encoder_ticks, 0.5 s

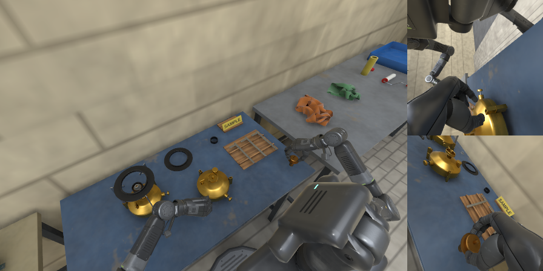R joints -23 47 47 119 80 -88 -30, 289 -451 128, 0 -1 -100, 86 50 0, 34, tips 15 22 124, 24 71 125, 6 72 125, -10 42 56, -22 41 52. L joints 46 48 -62 112 108 -55 -115, 357 45 95, 40 -58 -71, 79 61 -6, 15, tips 15 -26 125, 15 -68 125, 7 -43 74, -10 -40 66, -22 -39 60. Torso joints 361. Base. Camera 39 205 939, 59 -33 -74, -54 -84 -5
1782,2588,2579,3401,2956,1052,1703,34,15,22,124,24,71,125,6,72,125,-10,42,56,-22,41,52,2573,2597,1340,3324,3279,1423,741,15,15,-26,125,15,-68,125,7,-43,74,-10,-40,66,-22,-39,60,361,0,0,2048

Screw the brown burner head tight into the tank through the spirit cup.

1796,2618,2603,3408,2985,1022,1735,18,16,39,120,23,62,123,5,63,122,-10,43,55,-22,42,51,2573,2598,1340,3324,3279,1423,741,15,15,-26,125,15,-67,125,7,-43,74,-10,-40,65,-21,-39,60,361,0,0,2048
